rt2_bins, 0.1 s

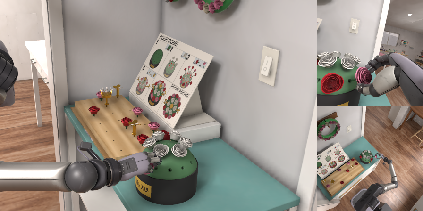R 387 -489 989, 63 50 -60, 78 -41 48, 35, tips 13 13 104, 20 62 105, 6 61 105, -8 36 47. Base. Camera 35 -1230 1503, 42 82 -39, 89 -45 3

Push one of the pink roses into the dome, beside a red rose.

0 129 129 127 128 128 128 189 128 128 128 128 128 128 128 128 128 128 128 128 128 128 128
